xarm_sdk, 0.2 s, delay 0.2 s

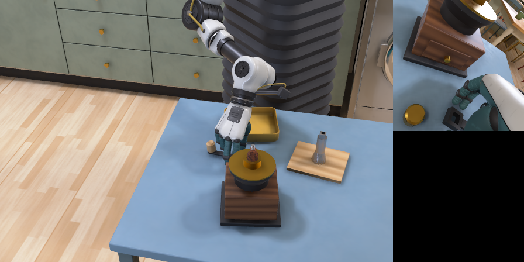R 360 -465 19, 2 1 -100, 50 -87 0, 41, tips 15 19 124, 24 74 125, 7 75 126, -10 41 62, -22 40 56. Base. Camera 1186 -1091 902, -68 41 -61, 54 84 -3
arm.set_servo_cartesian([359.9, -464.7, 18.6, 179.9, -1.1, 29.8])
arm.set_gripper_position(359)
arm.move_thumb(15.2, 19.0, 124.3)
arm.move_index(23.9, 74.3, 125.3)
arm.move_middle(6.7, 74.9, 125.6)
arm.move_ring(-9.8, 40.9, 61.9)
arm.move_little(-21.8, 40.0, 56.4)
base.move(0.0, 0.0, 0.0)

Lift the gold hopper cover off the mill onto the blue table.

arm.set_servo_cartesian([380.1, -474.8, 97.1, 179.7, -1.1, 31.4])
arm.set_gripper_position(477)
arm.move_thumb(14.9, 12.5, 124.3)
arm.move_index(23.5, 81.5, 125.2)
arm.move_middle(6.6, 81.2, 125.5)
arm.move_ring(-9.8, 40.8, 64.5)
arm.move_little(-21.8, 39.8, 58.0)
base.move(0.1, 0.0, 0.0)
